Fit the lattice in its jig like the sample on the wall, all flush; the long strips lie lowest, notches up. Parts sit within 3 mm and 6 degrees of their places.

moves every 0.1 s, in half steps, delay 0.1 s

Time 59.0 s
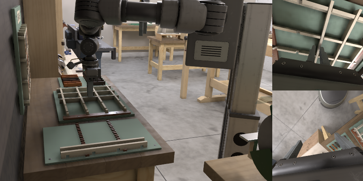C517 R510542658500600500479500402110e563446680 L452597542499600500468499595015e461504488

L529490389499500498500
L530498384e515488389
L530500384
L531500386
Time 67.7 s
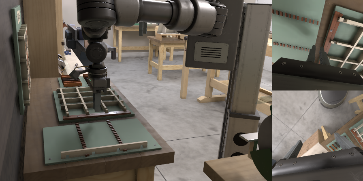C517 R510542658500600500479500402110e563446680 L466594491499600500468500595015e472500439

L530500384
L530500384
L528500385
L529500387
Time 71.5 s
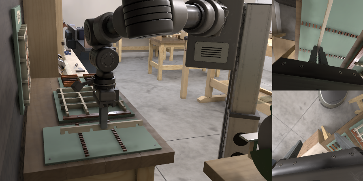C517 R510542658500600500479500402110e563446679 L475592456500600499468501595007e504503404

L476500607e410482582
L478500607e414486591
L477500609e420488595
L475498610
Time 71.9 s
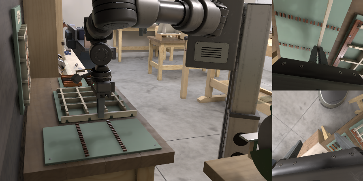C517 R510542658500600500479500402110e563446679 L470592477500600500468500595007e485499421

L475500610
L475500606
L478504594
L482508580
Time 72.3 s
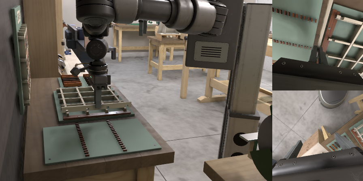C517 R510542658500600500479500402110e563446680 L465592499500600500468500595007e471498442

L490516555
L493520533
L496516514
hold
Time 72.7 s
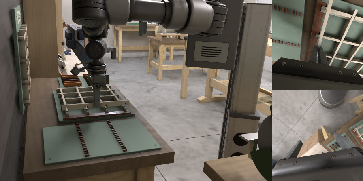C517 R510542658500600500479500402110e563446680 L463595509500600500468500595007e466501454

L500500500
hold
hold
L500504500
L502510499
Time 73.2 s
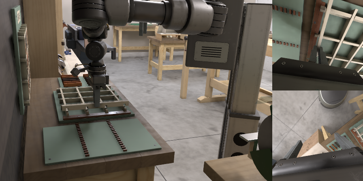C517 R510542658500600500479500402110e563446680 L463596509500600500468500595007e466501455

L502516499
L502516499
L500518500
L500518500
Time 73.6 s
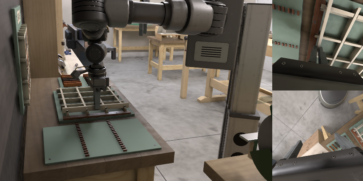C517 R510542658500600500479500402110e563446680 L463598509500600500468500595007e466503455

L500518500
L500516500
hold
hold
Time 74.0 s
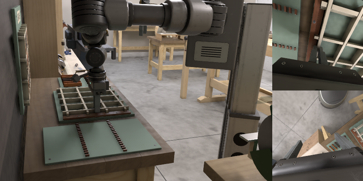C517 R510542658500600500479500402110e563446680 L463602509500600500468500595007e465506455

L499502498501500502510
L499502498500500500508
hold
hold
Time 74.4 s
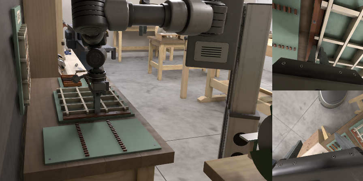C517 R510542658500600500479500402110e563446680 L463602509500600500468500595017e465506455

L500496500
L500478500e501476502
L500456500501502502500
L501440498501512502500
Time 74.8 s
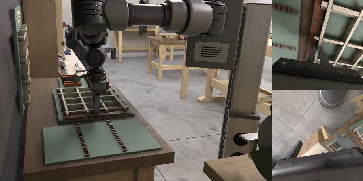C517 R510542658500600500479500402110e563446680 L463601509500600500468500595015e465505455

L504434493500522500500
L506434486499530498500e512446486
L506436479499532498500e518432482
L508438472500534500500e523434472
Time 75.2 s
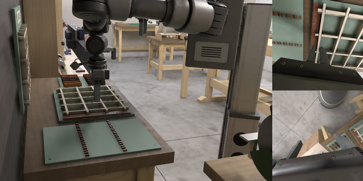C517 R510542658500600500479500402110e563446680 L464589508500600500481500598015e467495453

L512442469500534500500
L513450467500530500500
L510462470499524498500
L505478482
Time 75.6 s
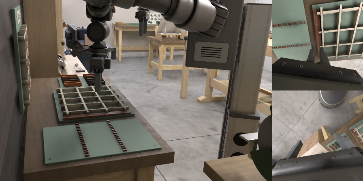C517 R510542658500600500479500402110e563446679 L466577502499600500503500600015e472484446

hold
L500498500500500500500
hold
hold
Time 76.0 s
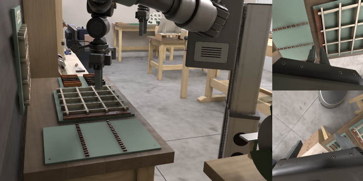C517 R510542658500600500479500402110e563446679 L466574500500600500509500600015e473483444

B500500504
B501500515
B503500531
R497500497 L499502496 B504500547
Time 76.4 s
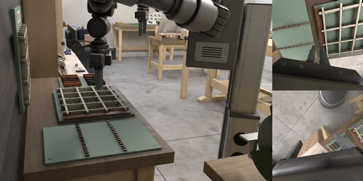C517 R508542657500600500480500402110e561446679 L467574498500600500508500600015e475483442

B505500558
R496498495 L500502494 B505500566
R499498496 B506500570
B506500568
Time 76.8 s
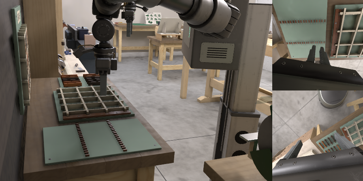C517 R488542642500600500497500400110e537446673 L474574478500600500491500600015e491483425

B505500562
B504500554
B503500542
B502500526
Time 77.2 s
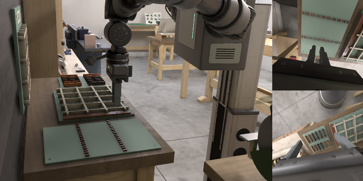C517 R469542621500600500516500401110e510446661 L486574458500600500472500596015e514483409

R503500503
R504500507 L499498504
hold
hold
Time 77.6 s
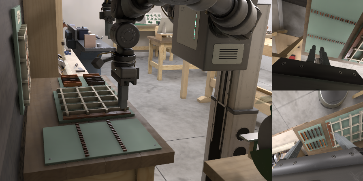C517 R465542616500600500520500402110e505446658 L490574454500600500468500595015e519483406

R499500498
L499502498
hold
hold
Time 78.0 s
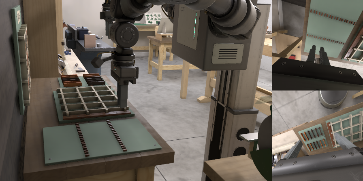C517 R465542616500600500520500402110e505446658 L489574454500600500468500595015e519483406

hold
hold
hold
hold
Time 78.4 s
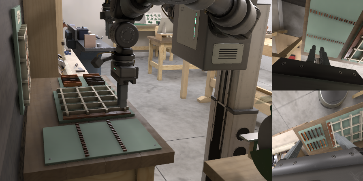C517 R465542617500600500520500402110e505446658 L489574455500600500468500595015e519483406

R501498502
R498498509498500501500
R495496518497498503500
R494494527495496504500
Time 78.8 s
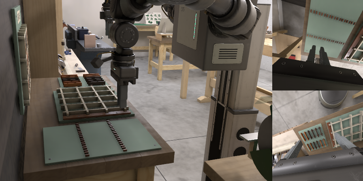C517 R465542617500600500520500402110e506446659 L489574454500600500468500595015e519483406

R492494536495496504500e527506527
R492494542493496506500e535508531
R492494548492494507500e539516540
R493496554490490507500e544526549
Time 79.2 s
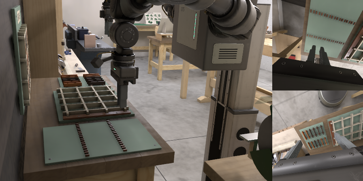C517 R463541623497600496523497403110e511448664 L489574454500600500468500595015e519483406

R493500561488488508500e548532555
R497506566486486510500e553540557
R497512566486484510500
R500522563484482511500
